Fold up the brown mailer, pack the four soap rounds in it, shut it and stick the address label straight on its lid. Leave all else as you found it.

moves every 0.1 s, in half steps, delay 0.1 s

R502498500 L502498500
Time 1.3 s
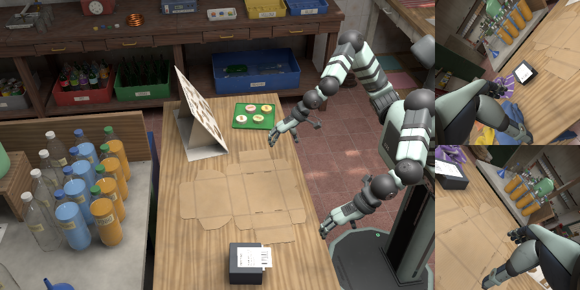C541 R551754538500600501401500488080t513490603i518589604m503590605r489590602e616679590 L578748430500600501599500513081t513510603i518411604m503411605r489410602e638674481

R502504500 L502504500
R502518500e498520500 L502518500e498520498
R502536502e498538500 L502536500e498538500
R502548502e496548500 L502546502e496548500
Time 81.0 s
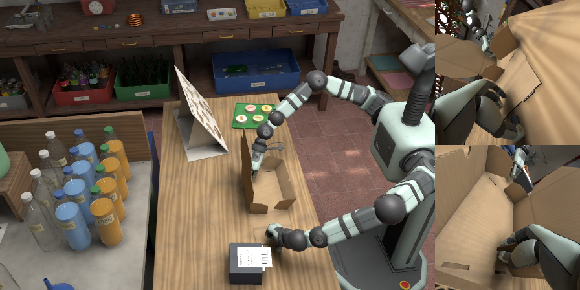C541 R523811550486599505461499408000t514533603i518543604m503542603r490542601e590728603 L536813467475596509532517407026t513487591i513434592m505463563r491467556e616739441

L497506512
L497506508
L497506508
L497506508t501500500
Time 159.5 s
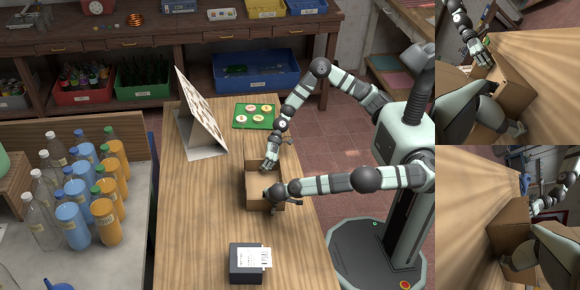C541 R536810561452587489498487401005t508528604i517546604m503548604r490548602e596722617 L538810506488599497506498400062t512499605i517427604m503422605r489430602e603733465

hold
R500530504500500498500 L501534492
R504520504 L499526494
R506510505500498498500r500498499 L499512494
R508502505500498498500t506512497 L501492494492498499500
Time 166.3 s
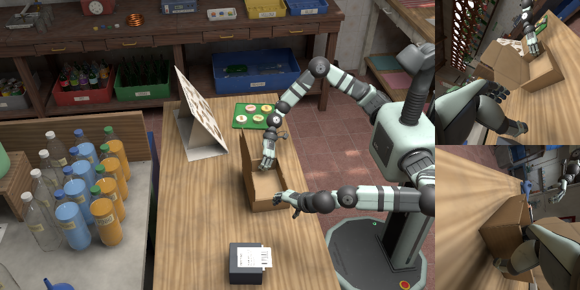C541 R535805562460591488507490401028t513519604i518560605m503560606r489561603e597719617 L547771470478597514562524425061t512498605i518424605m503424605r489424602e640720432

R499426514512502477500t500498500i500502500m500502499r500502500
R495442534510506483500t500495500i500505500m500504499r500504500
R491464557507510491500t500498500i500502500m500502500r500502500
R484484583504512498500t500495500i500505500m500505500r500505500
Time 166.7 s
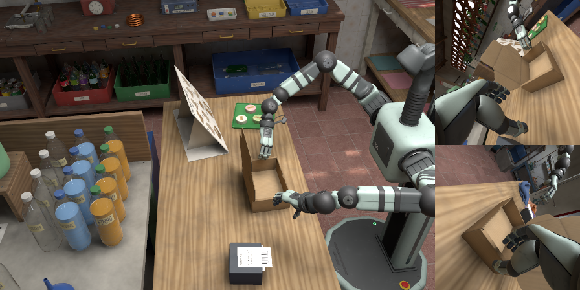C541 R535790565475597497504498400036t512515604i518564605m503564605r489564603e602711614 L547771470478597514562525425061t512498605i518424605m503424605r489424602e640720432

R481496599502514502500t500498500i500502500m500502500r500502500
R480504607501516506500t500495500i500505500m500505500r500505500
R480506607501518508500t500498500i500502500m500501500r500501500
R480506609501518508500t500495500i500504500m500504500r500504500
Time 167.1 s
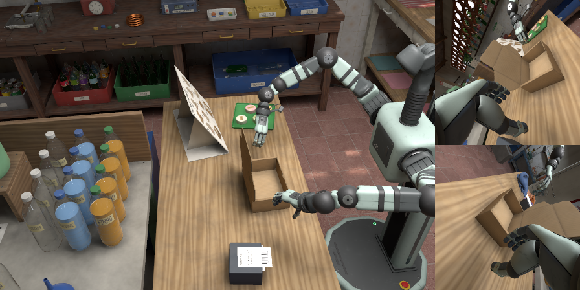C541 R531788585475597502494500400044t512511604i518568605m503568605r489568603e605712622 L547771470478597514562525425061t512498605i518424605m503424605r489424602e640720432

R480506607501516506500t501498500i500501500m500502500r500502500
R480506607503516506500t501495500i500504500m500505500r500505500
R480506607503518506500t500498500i500502500m500502500r500502499
R480506607501518508500t500495500i500505500m500504500r500504499
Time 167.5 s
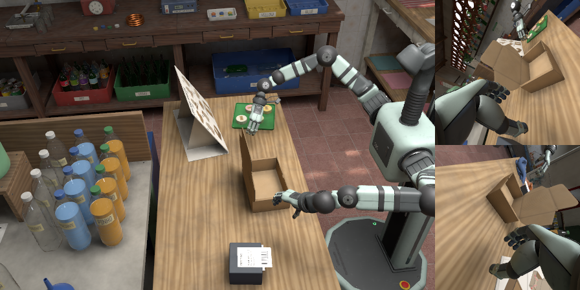C541 R526790608471595506481501402051t513507604i518571605m503572605r489572603e607715631 L547770470478597514562525425061t512498605i518424605m503424605r489424602e640720432

R480506607501516508500t500498500i500502500m500501500r500501500
R480506607501516506500t500495500i500505500m500505500r500505500
R480504607501518506500t500498500i500502500m500502500r500502500
R478504606501518508500t500495500i500504500m500505500r500505500
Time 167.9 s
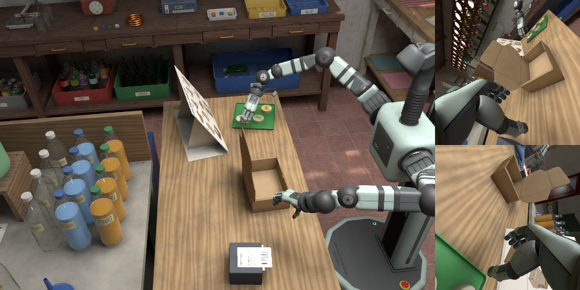C541 R521791631467594511469500405059t513503604i518575605m503575605r489576602e608722639 L547770470478597514562525425061t512498605i518424605m503424605r489424602e640720432

R484504585501514506500t500494500i500506500m500506500r500506500
R494502544
hold
hold
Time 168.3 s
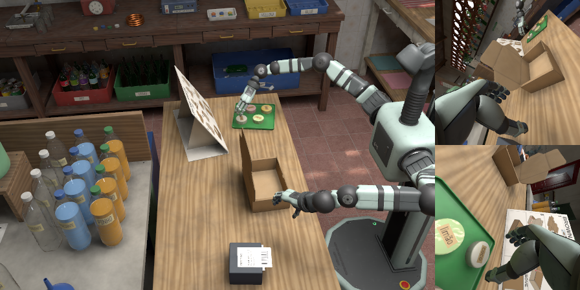C541 R517793648465593515460500408072t512497604i518582605m503582605r489582602e607730644 L547770471478597514562524425061t512498605i518424605m503424605r489424602e640720432

hold
hold
hold
R502498496
hold
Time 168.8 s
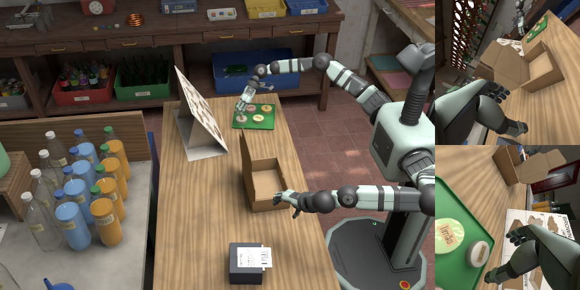C541 R517792648465592515460500408074t513496604i518583605m503583605r489583602e607730644 L547770470478597514562525425061t512498605i518424605m503424605r489424602e640720432

hold
hold
R500536500502500502500
R498574500
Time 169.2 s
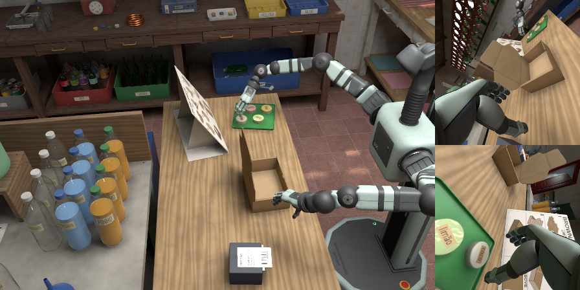C541 R517792648465592515460500408074t513496604i518583605m503583605r489583602e607730643 L547771470478597514562525425061t512498605i518424605m503424605r489424602e640720432

R498582500
R500564500
R504534498
hold
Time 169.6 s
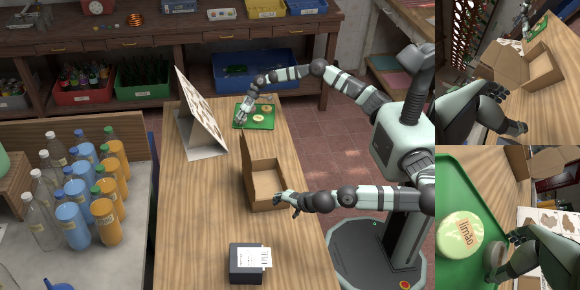C541 R516807648464592516460500408074t513496604i518583605m503583605r489583602e604738644 L547771470478597514562524425061t512498605i518424605m503424605r489424602e640720432

hold
Rt500502500i500498500m501498500r501498500
Rt500505500i500495500m501494500r501495500
Rt500508500i500492500m500491500r500491500
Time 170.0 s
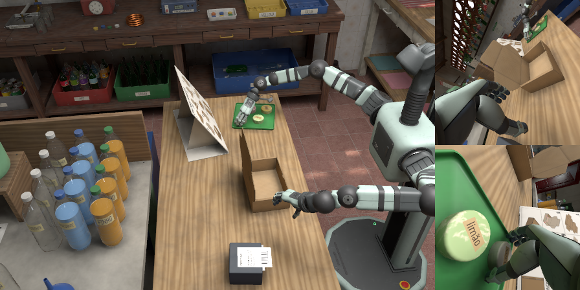C541 R516809648464592516460500408071t513497605i518581605m503582605r489582602e604739644 L547770470478597514562525425061t512498605i518424605m503424605r489424602e640720432

Rt500510500i500490500m500490500r500490500
Rt500511500i500489500m500489500r500489500
Rt500503500i500499500m500499500r500494500
Rt500508500i500497500m500498500r500496500
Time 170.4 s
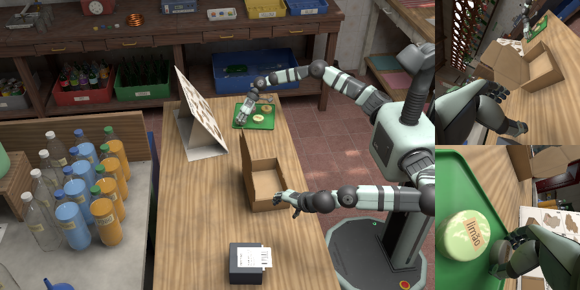C541 R516809648464592516460500408050t513507605i518570605m503570605r490570602e604739644 L547770470478597514562525425061t512498605i518424605m503424605r489424602e640720432

Rt500514499i499494500m500497500
Rt501516498i499492499m500494499
Rt501517498i500490499m500491499r500498500
Ri500490499r500497500
Ri500490499m500491499
hold
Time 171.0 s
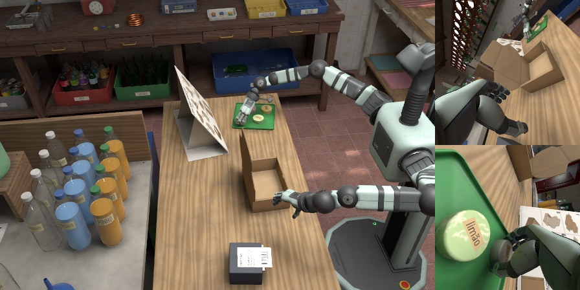C541 R516809648464592516460500408047t513510605i518569605m503571605r489567602e604739644 L547771470478597514562525425061t512498605i518424605m503424605r489424602e640720432

R502492498t500517497r500497500
R502454496
R505416488
R510406463500496500500e519438490
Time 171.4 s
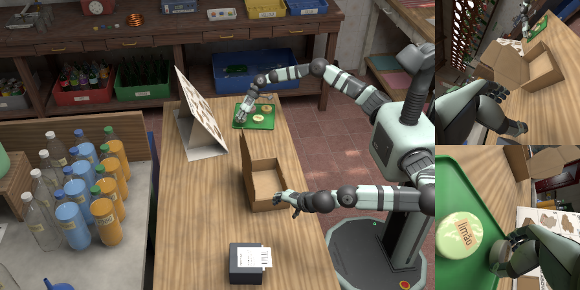C541 R516803648464592516460500408047t513509604i518568605m503570606r489566602e604737644 L547771471479597514562524425061t512498605i518424605m503424605r489424602e640720432

R514420437500494500500e520436484
R514438417500490500500e514442475
R515452405500490500500
R513470399500488500500
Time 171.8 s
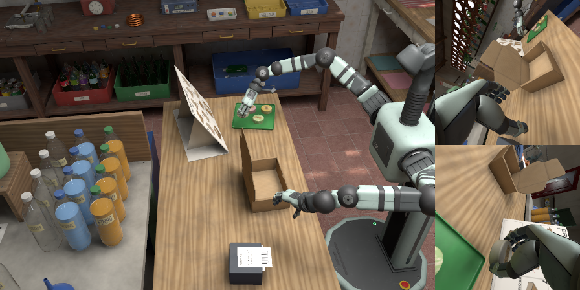C541 R518787633463592514465500406047t513509604i518568605m503570606r489566602e609722640 L547770470478597514562525425061t512498605i518424605m503424605r489424602e640720432

R514480395500488500500
R512488393500488498500
R512494391500488498500
R512496391498486500500t499518497r501498500
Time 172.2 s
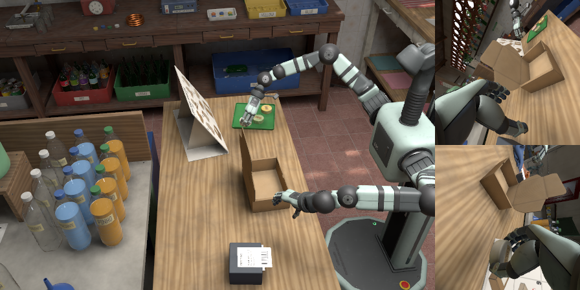C541 R521784611463592511473501404047t513509604i518568605m503570606r489566602e609713632 L547771470478597514562524425061t512498605i518424605m503424605r489424602e640720432

R512496393498486500500
R514496393500488500500
R514496393500488500500
R512494393498488500500
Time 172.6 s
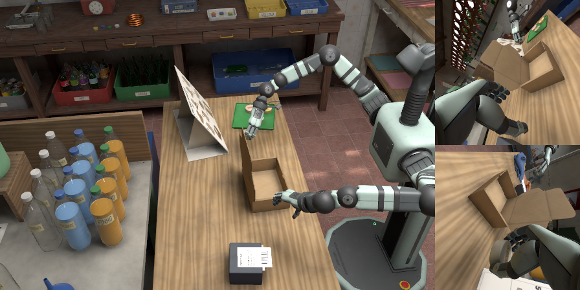C541 R523783587462592507482501402047t513510604i518568605m503570606r490565602e607709622 L547771470478597514562524425061t512498605i518424605m503424605r489424602e640720432

R512494393498488500500e480502454
R512494393500486500500e480504452
R512496395500488500500
R512496395500488500500
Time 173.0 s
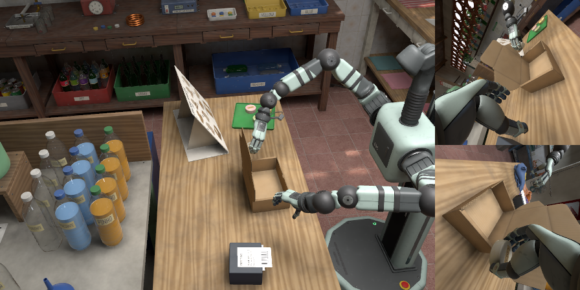C541 R525783564462592504492501400047t513510604i518568605m503570606r490565602e604708612 L547771470478597514562525425061t512498605i518424605m503424605r489424602e640720432

R512496393498488500500
R512494393498486500500
R512496395500488500500
R511502401500488500500
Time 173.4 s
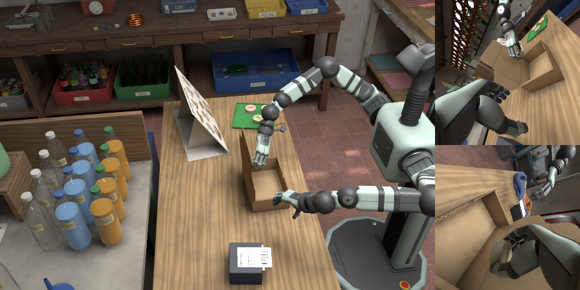C541 R527782540462593500501500400047t513510604i518568605m503570606r490565602e600710599 L547771470478597514562525425061t512498605i518424605m503424605r489424602e640720432

R511512409498488500500
R506534434498492500500
R504560460500496500500
R500582482
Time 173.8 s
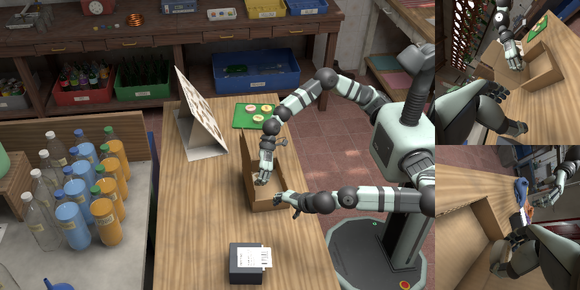C541 R528788522463593497508500400047t513510604i518568605m503570606r490565602e597716587 L547771470478597514562525425061t512498605i518424605m503424605r489424602e640720432

R496592496
R500584502
R502566504
R502536502
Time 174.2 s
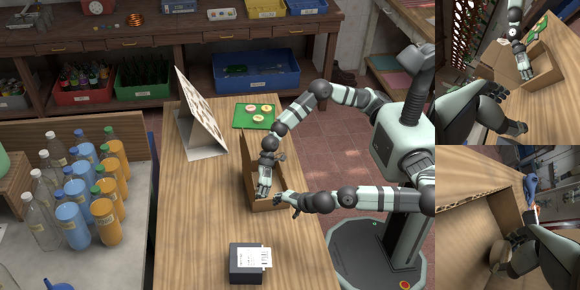C541 R527806521463593497509500400047t513510604i518568605m503570606r490565602e592726583 L547771470478597514562525425061t512498605i518424605m503424605r489424602e640720432

hold
hold
hold
hold
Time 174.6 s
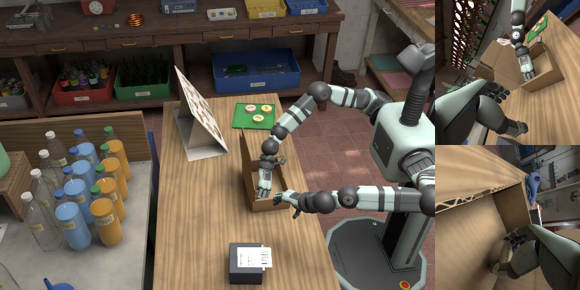C541 R527809521462593497509500400047t513509604i518568605m503570606r490565602e591728583 L547771470478597514562525425061t512498605i518424605m503424605r489424602e640720432

hold
Rt500509499i500496499m501496499r500499500
Rt501500500i500500501m500499500r500499500
Rt500499500i500501500m500501500r500501500
Ri500501500
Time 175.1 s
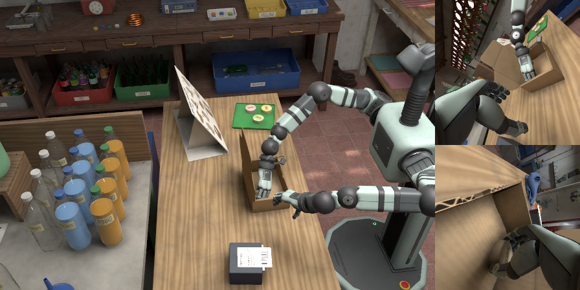C541 R527809521463593497509500400049t513508604i518569606m503571606r490565602e591728583 L547771470478597514562525425061t512498605i518424605m503424605r489424602e640720432

Rt499500500i500501500m500501500r500502500
Rt499500500i500502500m500502500r500502500
Rt500495500i500505500m500505500r500506500
Rt500492500i500507500m500507500r500513500
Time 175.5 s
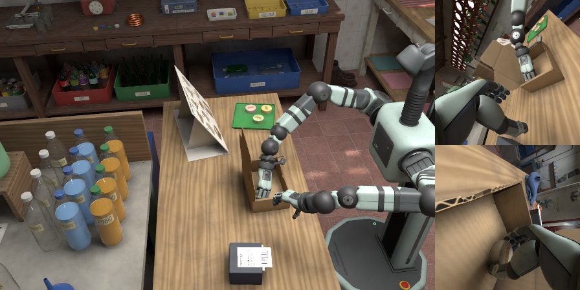C541 R527809521463593497509500400052t513507604i518571606m503573606r489568602e591729583 L547771470478597514562525425061t512498605i518424605m503424605r489424602e640720432

Rt500494500m500505500r500510500
Rt500498500m500502500r500505500
Ri499501500
hold
R504474502t500499500i500502500m500501500r500501500
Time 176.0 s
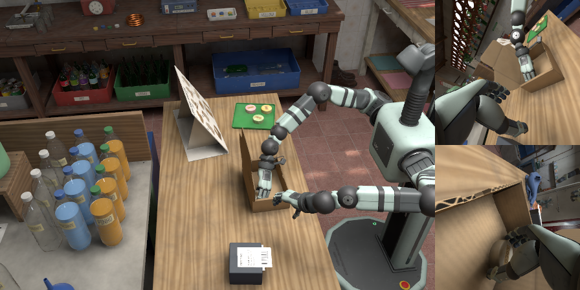C541 R527809521463593497509500400064t513501604i518577606m503578606r489578602e591729583 L547771470478597514562525425061t512498605i518424605m503424605r489424602e640720432

R506432503
R507404509t500498500i500502500m500502500r500502500
R510406519500502500500e522452526
R510424539498504498500t500498500i500501500r500502500
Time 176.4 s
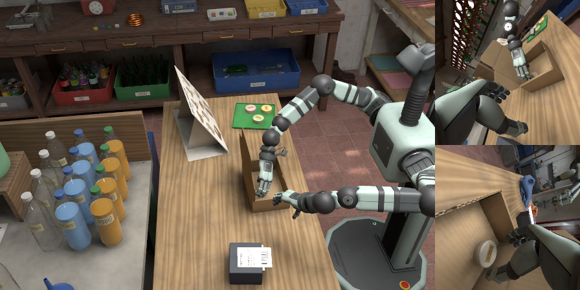C541 R528795522463593497508500400067t512499604i518579606m503579606r489580603e594721584 L547771470478597514562525425061t512498605i518424605m503424605r489424602e640720432

R512450561498506496500t500499500
R512472582499510494500i500501500
R515488598499512492500
R516496604499512492500
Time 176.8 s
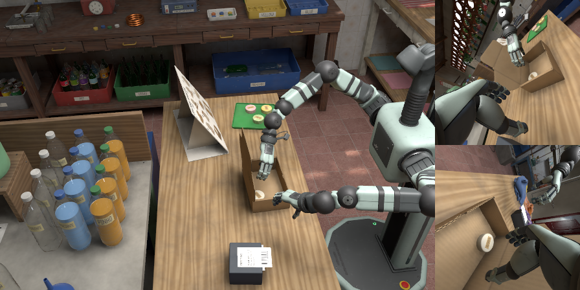C541 R531785536466594498502499400069t512498604i518581606m503580606r489581603e599712595 L547771470478597514562525425061t512498605i518424605m503424605r489424602e640720432

R516498608499512492500
R516498608499512492500
R516498608497514492500
R516496606497514492500
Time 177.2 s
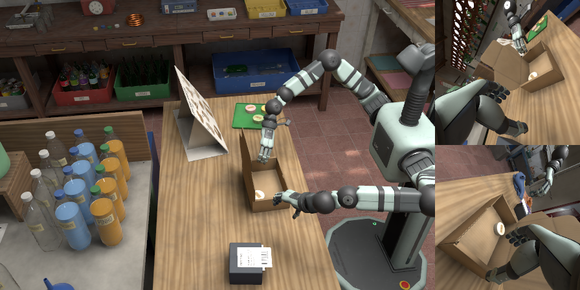C541 R534785559471596500493498400070t512498604i518581606m503580606r489581603e604708609 L547771470478597514562525425061t512498605i518424605m503424605r489424602e640720432

R516496608499514492500
R516498608499512492500
R516498606499512492500
R516498608499514492500
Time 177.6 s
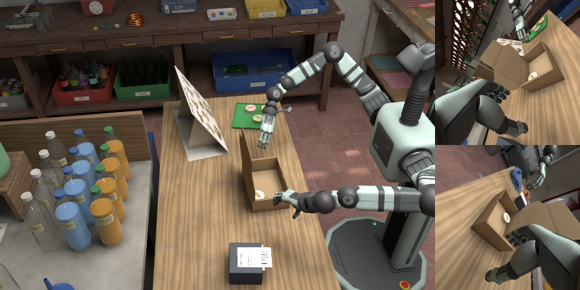C541 R537785581477597500483496402070t512498604i518581606m503580606r489581603e610706622 L547771470478597514562525425061t512498605i518424605m503424605r489424602e640720432

R516498608499514492500
R516498606499512492500
R516498606499512492500e526514547
R516498608499514492500e524516544
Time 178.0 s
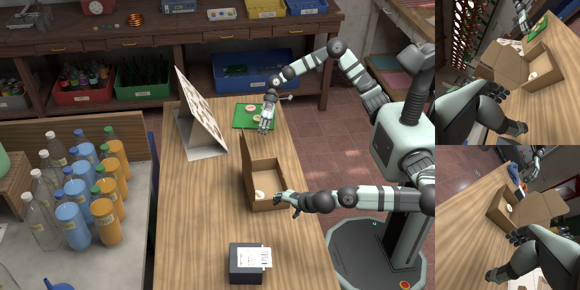C541 R541785604483599501473496404070t512498604i518581606m503580606r489581603e616707633 L547771470478597514562525425061t512498605i518424605m503424605r489424602e640720432

R516498606499514492500e520518540
R516498606501512492500e517520536
R516498606501512492500
R516498606499514492500
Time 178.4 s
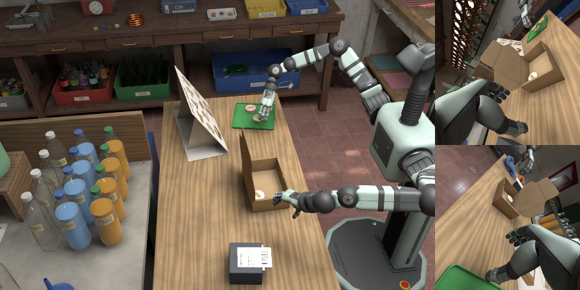C541 R544785627489599501464497407070t512498604i518581606m503580606r489581603e622711642 L547771470478597514562525425061t512498605i518424605m503424605r489424602e640720432

R516498606499514492500
R516506606499512492500t500499500m500501500r500501500
R514516604499512492500
R511526601499512492500t500498500i500502499m500502499r500502500
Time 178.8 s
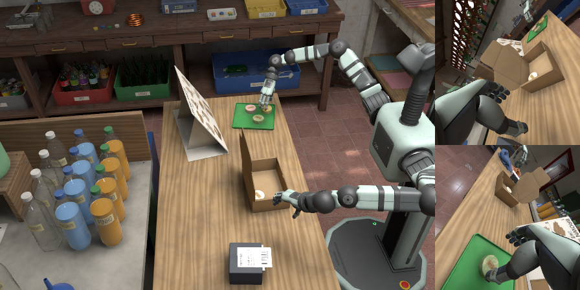C541 R548786650495600501455498411070t512497604i518581606m503580606r489581603e624717649 L547770470478597514562525425061t512498605i518424605m503424605r489424602e640720432

R509534597499512494500
R509530575499510494500i500501500m500502500
R507514537500506498500
hold
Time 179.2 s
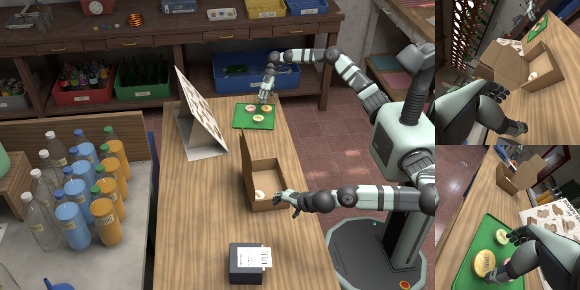C541 R549792668500600499448499415074t512496604i518583605m503583605r489583603e622729655 L547770471478597514562524425061t512498605i518424605m503424605r489424602e640720432

hold
hold
hold
R500538496
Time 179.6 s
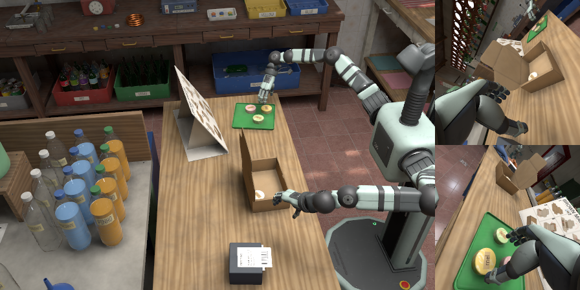C541 R549792668500600500448500415074t512496604i518582605m503583605r489583603e622729655 L547770470478597514562525425061t512498605i518424605m503424605r489424602e640720432

R501576494
R500584496
R500564498502500500500
R502534498
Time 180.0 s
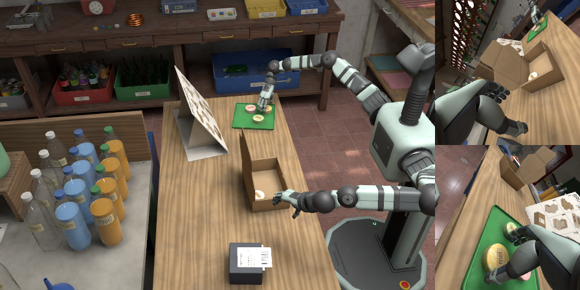C541 R549806668500600500448500415074t512496604i518582605m503583605r489583603e619734656 L547771470478597514562524425061t512498605i518424605m503424605r489424602e640720432

R504508496500500500500
hold
Rt500503500i500498500m500499500
Rt500506500i500495500m500495500r500496500
Rt500509500i500492500m500492500r500493500
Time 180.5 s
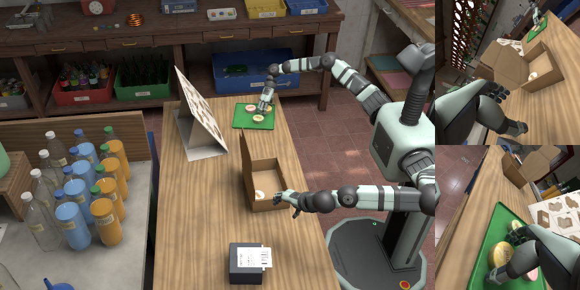C541 R549809667500600500448500415073t512496604i518582605m503583605r489583603e619737656 L547770470478597514562525425061t512498605i518424605m503424605r489424602e640720432

Rt500510500i500490500m500490500r500490500
Rt500511500i500490500m500489500r500489500
Rt500505500i500496500m500495500r500491500
Rt500499500i500496500r500496500
